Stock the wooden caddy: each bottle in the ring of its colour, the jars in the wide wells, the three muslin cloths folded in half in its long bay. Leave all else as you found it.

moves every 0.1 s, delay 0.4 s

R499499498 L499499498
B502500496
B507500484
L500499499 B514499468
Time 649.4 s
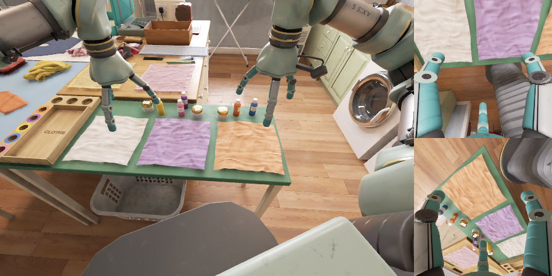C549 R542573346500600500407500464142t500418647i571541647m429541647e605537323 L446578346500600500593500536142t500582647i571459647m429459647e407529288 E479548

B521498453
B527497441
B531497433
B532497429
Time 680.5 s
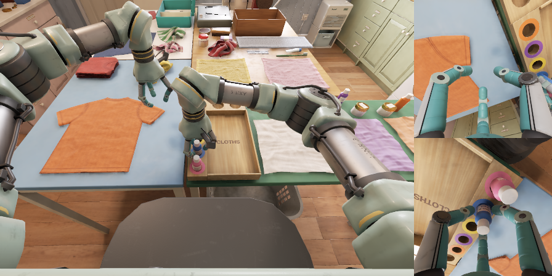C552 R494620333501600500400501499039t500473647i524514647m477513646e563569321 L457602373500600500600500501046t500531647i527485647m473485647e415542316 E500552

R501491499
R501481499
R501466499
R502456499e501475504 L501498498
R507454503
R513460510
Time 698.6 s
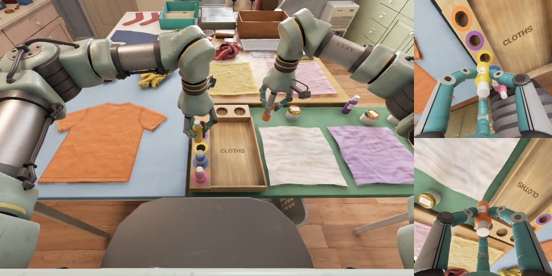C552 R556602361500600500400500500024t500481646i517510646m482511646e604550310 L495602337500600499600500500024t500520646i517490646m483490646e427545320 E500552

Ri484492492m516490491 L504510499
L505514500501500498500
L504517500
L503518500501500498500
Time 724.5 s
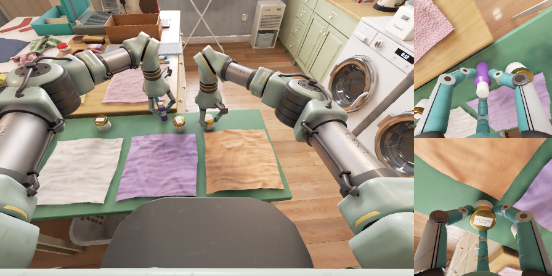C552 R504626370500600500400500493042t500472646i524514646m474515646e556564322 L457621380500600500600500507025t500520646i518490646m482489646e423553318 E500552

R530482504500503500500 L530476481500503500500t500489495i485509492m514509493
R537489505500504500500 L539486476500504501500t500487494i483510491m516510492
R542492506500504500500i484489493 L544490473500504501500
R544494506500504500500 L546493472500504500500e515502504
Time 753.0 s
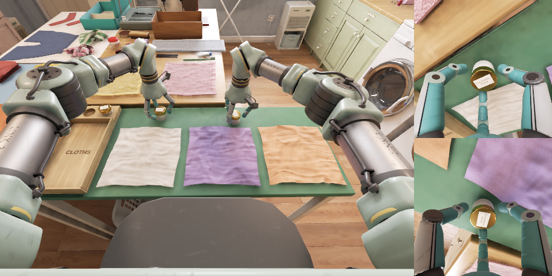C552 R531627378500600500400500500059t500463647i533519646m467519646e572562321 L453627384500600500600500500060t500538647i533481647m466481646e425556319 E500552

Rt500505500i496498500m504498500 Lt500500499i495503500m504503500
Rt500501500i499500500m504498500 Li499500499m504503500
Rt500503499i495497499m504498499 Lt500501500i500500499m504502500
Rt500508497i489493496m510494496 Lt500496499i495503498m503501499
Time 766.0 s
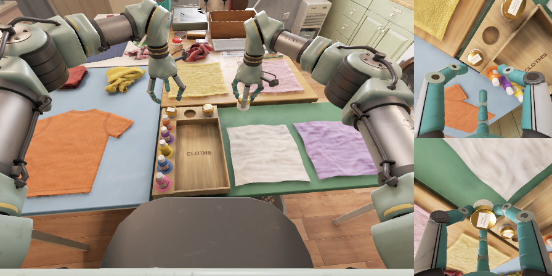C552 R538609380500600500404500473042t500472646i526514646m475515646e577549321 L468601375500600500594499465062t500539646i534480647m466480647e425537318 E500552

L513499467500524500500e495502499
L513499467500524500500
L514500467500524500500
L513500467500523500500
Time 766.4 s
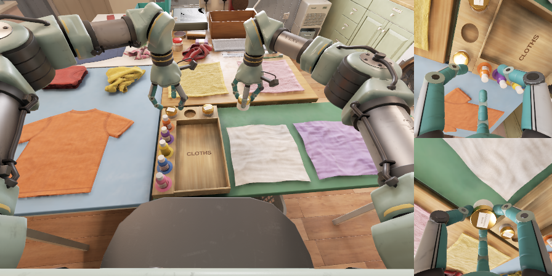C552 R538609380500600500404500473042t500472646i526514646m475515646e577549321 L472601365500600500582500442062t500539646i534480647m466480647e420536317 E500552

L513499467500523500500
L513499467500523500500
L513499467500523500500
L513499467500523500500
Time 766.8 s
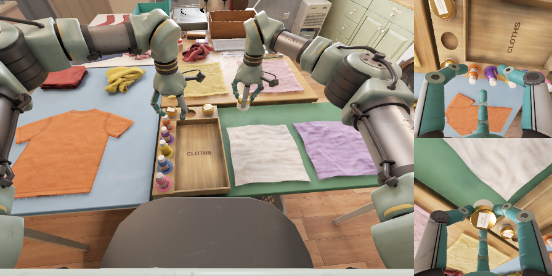C552 R538609380500600500404500473042t500472646i526514646m475515646e577549321 L477601355500600500564500423062t500539646i534480647m466480647e418535316 E500552

L513499467499524500500
L514500467499524500500
L514500466499524500500
L513500466500523500500
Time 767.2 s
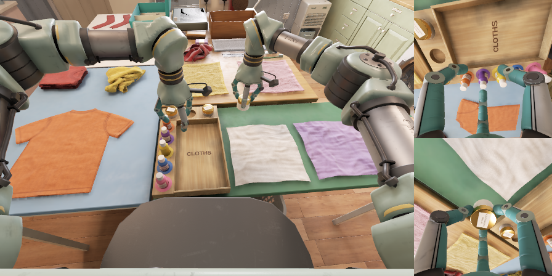C552 R538609380500600500404500473042t500472646i526514646m475515646e577549321 L481601345500600500542500409062t500539646i534480647m466480647e417534316 E500552

L513499466500523500500
L513499467500523500500
L513499468500523500500
L512499470500522500500
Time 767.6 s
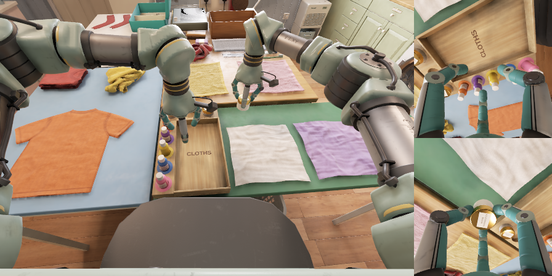C552 R538609380500600500404500473042t500472646i526514646m475515646e577549321 L485601335500600500517500402062t500539646i534480647m466480647e418533316 E500552

L511499473500519500500
L508499478500515500500
L506500483500511500500
hold
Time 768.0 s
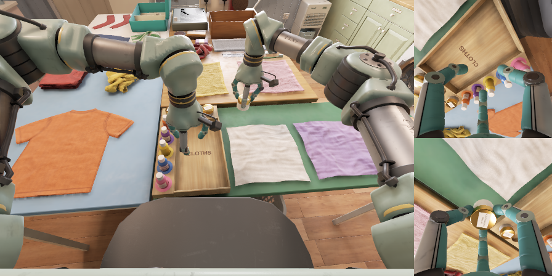C552 R538609380500600500404500473042t500472646i526514646m475515646e577549321 L489602325499600500492500400062t500539646i534480647m466480647e421532316 E500552

hold
hold
L500499498499501500500
hold
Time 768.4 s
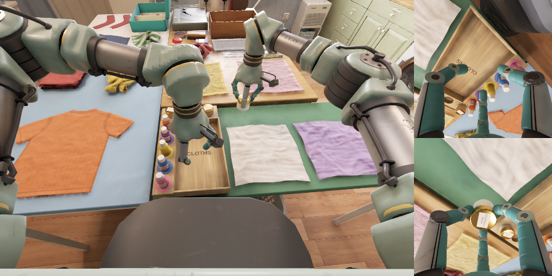C552 R538609380500600500404500473042t500472646i526514646m475515646e577549321 L492602317499600500474500404062t500539646i534480647m466480647e424531317 E500552

Ri483491493m514490494
hold
B500500501
B500500510
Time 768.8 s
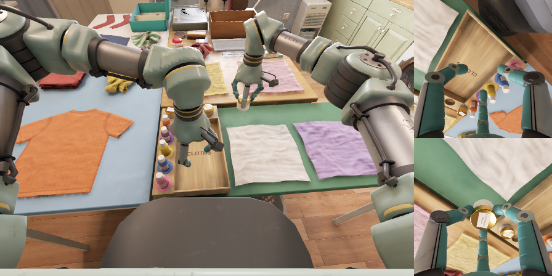C552 R538609380500600500404500473042t500472646i526514646m475515646e577549321 L493602316499600500471500404062t500539646i534480647m466480647e424531317 E500552

B500500526
B500500543
B500501556
Ri484490493m516492494 B500501564
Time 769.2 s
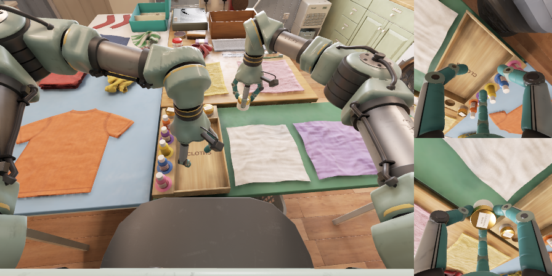C552 R538609380500600500404500473042t500472646i525515646m474514646e577549321 L493602316499600500470499404062t500539646i534480647m466480647e424531317 E500552

B500501566
B500500561
B500500550
B500500535
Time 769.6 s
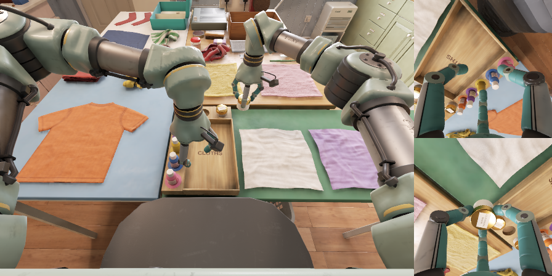C552 R538609380500600500404500473042t500472646i525515646m474514646e576550321 L493602316499600499471499404062t500539646i534480647m466480647e424531317 E500552

B500501517
hold
hold
hold
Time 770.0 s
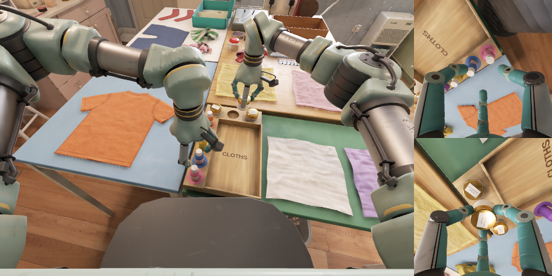C552 R538609380500600500404500473042t500472646i525515646m475515646e577549321 L493602316500600500471499404062t500539646i534480647m466480647e425531317 E500552

hold
hold
R499501498
R499504499
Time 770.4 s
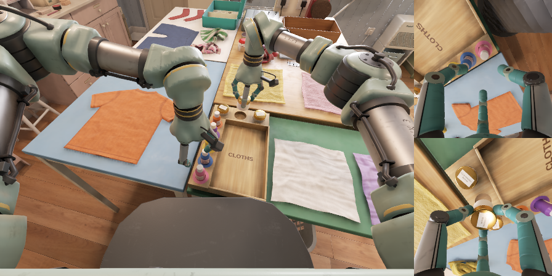C552 R538609380500600500404500473042t500472646i525515646m475515646e577549321 L493602316500600500470499404062t500539646i534480647m466480647e424531317 E500552

R499509499
R498513500
R499516499
R499518499
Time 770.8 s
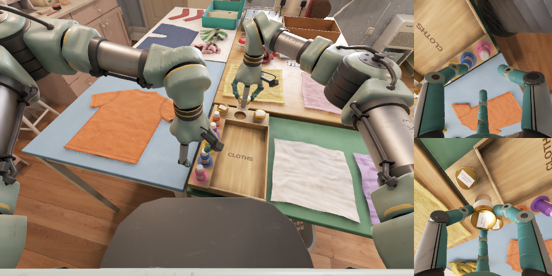C552 R538609380500600500404500473042t500472646i525515646m475515646e577550321 L493602316499600500471499404062t500539646i534480647m466480647e424531317 E500552

R499517499
R499515499
R500511498
R500508498
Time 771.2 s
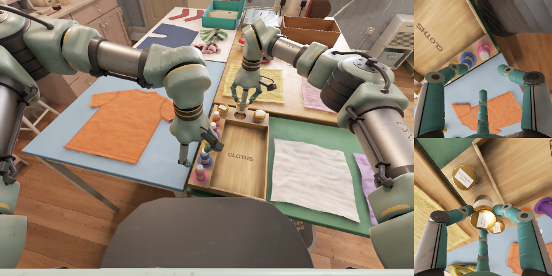C552 R538614380500600500404500473042t500472646i525515646m475515646e576552321 L493602316499600500471499404062t500539646i534480647m466480647e424531317 E500552

hold
hold
hold
hold
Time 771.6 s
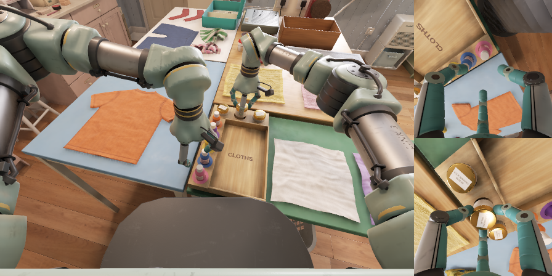C552 R537619381500600500404500473042t500472646i525515646m475515646e576555321 L493602316499600500470499404062t500539646i534480647m466480647e424531317 E500552

R500499498
R499500498
R499501498
R499502498
R500502498
R500503498
R500504498
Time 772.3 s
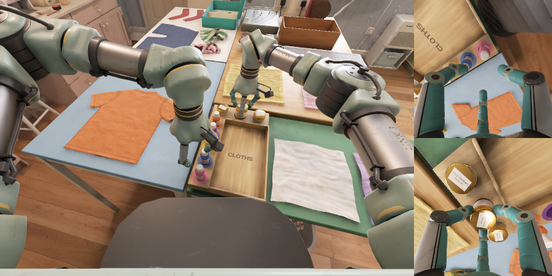C552 R537620381500600500404500473042t500472646i525515646m475515646e576556321 L493602316499600500471499404062t500539646i534480647m466480647e424531317 E500552

R500504498
hold
hold
hold
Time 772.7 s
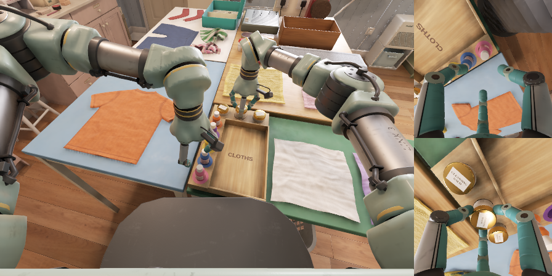C552 R537621380500600500404500473042t500472646i525515646m475515646e575557321 L493602316499600500471499404062t500539646i534480647m466480647e424531317 E500552

hold
R500500498
R500502498
R500504498
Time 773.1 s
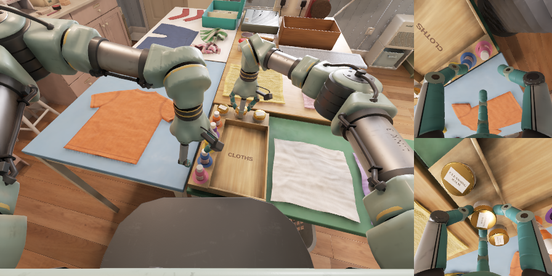C552 R537622380500600500404500473042t500472646i525515646m475515646e575558321 L493602316499600500471499404062t500539646i534480647m466480647e424531317 E500552

R500505499
R500504499
R500503498
R500501498
hold
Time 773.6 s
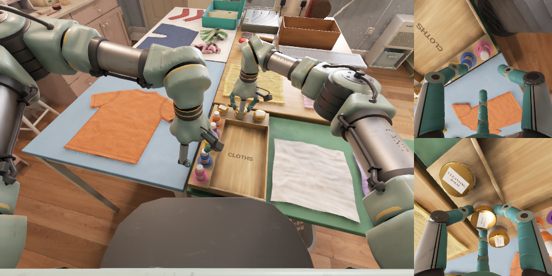C552 R537624380500600500404500473042t500472646i525515646m475515646e575558321 L493602316499600500471499404062t500539646i534480647m466480647e424531317 E500552

hold
Rt500507498i492495497m508495497
Rt500499500i499500500m501500500
Rt500498500i501501500m499501500
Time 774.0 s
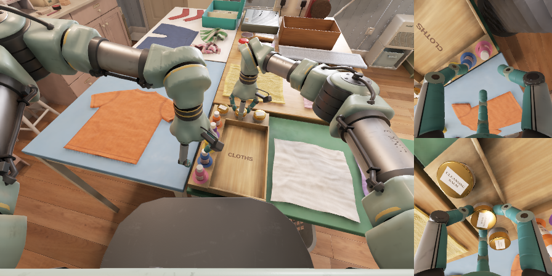C552 R537625380500600500404500473042t500472646i525515646m475515646e575559321 L493602316499600500471499404062t500539646i534480647m466480647e424531317 E500552

Rt500497500i502501500m498501500
Rt500497500i503502500m497502500
Rt500492500i507504500m493504500
Ri505503500m494503500
Ri504502500m496502500
Ri504502500
hold
Ri504502500
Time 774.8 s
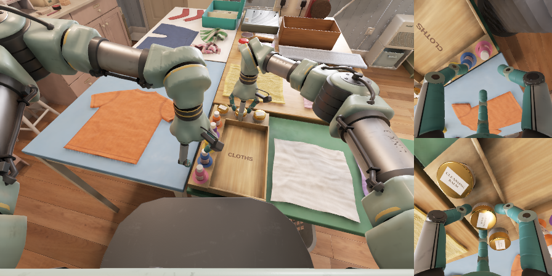C552 R537625380500600500404500473052t500467647i529517647m471517646e575560321 L493602316499600500471499404062t500539646i534480647m466480647e424531317 E500552

R500499498i504502501
hold
Ri504502501
hold
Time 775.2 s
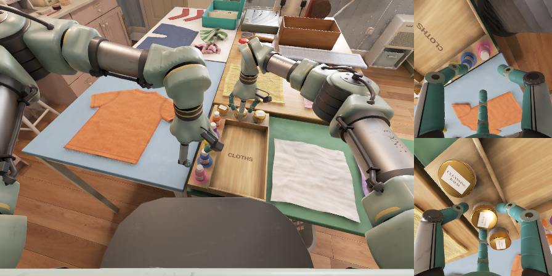C552 R537625380500600500404500473059t500462647i532518646m467519646e575559321 L493602316499600500471499404062t500539646i534480647m466480647e424531317 E500552

hold
R500491498i503502501
R499482498
R499467498i503502501
R499455499i499500500
